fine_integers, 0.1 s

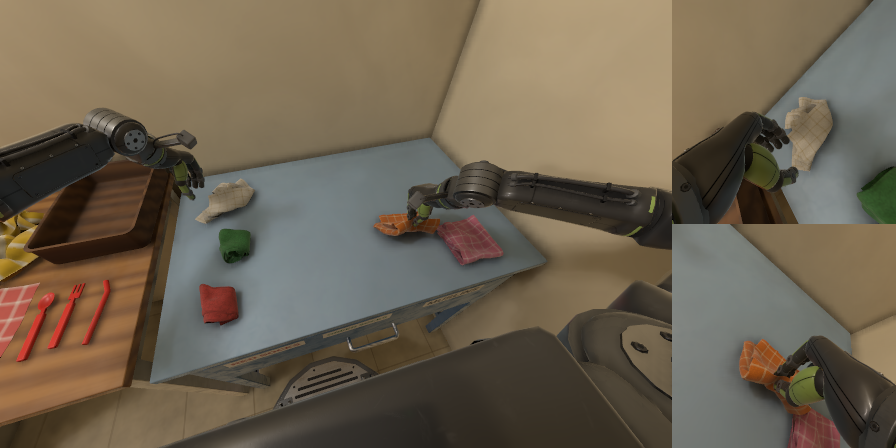R 414 -320 896, -6 0 -100, 100 1 -6, 0, tips 15 37 124, 22 50 126, 7 50 125, -12 47 122, -28 49 109. L 630 225 943, -15 3 -99, -97 17 15, 37, tips 15 -20 124, 21 -73 125, 4 -73 125, -13 -74 122, -27 -75 110. Base. Head -15 52. Camera 95 -20 1375, 59 -16 -79, -26 -97 0
41443,-31986,89622,-21814,-22005,589,0,1508,3734,12368,2191,5003,12560,746,5022,12533,-1242,4687,12168,-2769,4902,10913,63003,22483,94276,19576,-23283,-1742,3719,1478,-2049,12424,2132,-7263,12533,424,-7273,12503,-1279,-7389,12154,-2743,-7511,10954,0,0,0,-2632,9090

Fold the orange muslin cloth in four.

38706,-32014,87710,-21696,-21889,721,0,2120,7856,9974,1755,2378,11148,474,3799,11850,-1241,4763,12168,-2754,4973,10911,63025,22515,94261,19574,-23280,-1731,3667,1478,-2009,12422,2135,-7256,12536,428,-7264,12505,-1276,-7395,12150,-2739,-7530,10954,-2,7,2,-2646,9090
